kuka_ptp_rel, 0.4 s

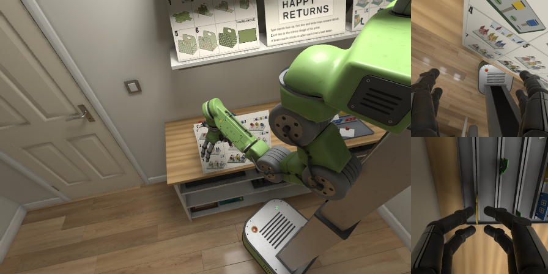R joints 42 21 36 34 144 111 -51, 473 -551 123, 0 0 -100, -89 46 0, 14, tips 18 -15 146, 18 15 146, -18 15 147, -18 -15 147. L joints 4 -44 86 68 55 -142 141, 404 218 219, 0 0 -100, 0 -100 0, 126, tips 18 74 147, 18 -74 147, -18 -74 147, -18 74 147. Torso joints 838. Base. Camera -64 561 932, 59 -36 -73, -61 -79 -10

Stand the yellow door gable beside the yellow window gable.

R: PTP_REL {A1 -0.47, A2 1.17, A3 -1.66, A4 -0.50, A5 0.70, A6 -1.40, A7 1.18}
R: GRIP(14.1)
L: PTP_REL {A1 -0.02, A2 0.04, A3 0.00, A4 -0.05, A5 0.00, A6 0.00, A7 0.02}
